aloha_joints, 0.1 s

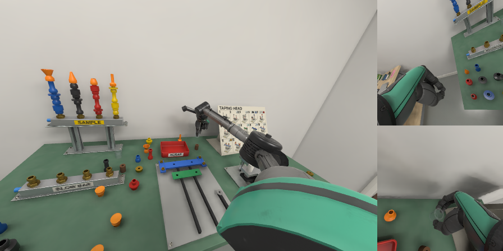R joints 76 73 -55 60 48 -73 54, 532 -698 69, 0 -1 -100, 40 -92 1, 26, tips 15 27 124, 24 69 126, 7 67 125, -10 42 57, -22 41 52. L joints 125 65 -93 112 84 -75 39, 526 223 214, -1 1 -100, -99 17 1, 0, tips 12 -38 123, 19 -48 125, 6 -44 68, -10 -41 60, -22 -40 55. Torso joints 202. Base. Head -50 17. Camera 142 -72 430, 55 -73 -40, -75 -64 14
[2.185, 1.137, -1.630, 1.959, 1.469, -1.316, 0.688, 0.00, 0.012, -0.038, 0.123, 0.019, -0.048, 0.125, 0.006, -0.044, 0.068, -0.010, -0.041, 0.060, -0.022, -0.040, 0.055, 1.325, 1.270, -0.965, 1.054, 0.843, -1.276, 0.948, 0.27, 0.015, 0.027, 0.124, 0.024, 0.069, 0.126, 0.007, 0.067, 0.125, -0.010, 0.042, 0.057, -0.022, 0.041, 0.052, 0.202, 0.000, 0.000, 0.000, -0.871, 0.298]

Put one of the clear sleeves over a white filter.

[2.185, 1.137, -1.631, 1.958, 1.469, -1.315, 0.687, 0.00, 0.013, -0.041, 0.122, 0.019, -0.050, 0.124, 0.006, -0.044, 0.067, -0.010, -0.041, 0.060, -0.021, -0.040, 0.055, 1.247, 1.473, -0.942, 1.342, 1.002, -1.261, 0.890, 0.11, 0.016, 0.036, 0.122, 0.024, 0.063, 0.124, 0.007, 0.064, 0.124, -0.010, 0.042, 0.057, -0.021, 0.041, 0.052, 0.202, 0.000, 0.000, 0.000, -0.869, 0.299]
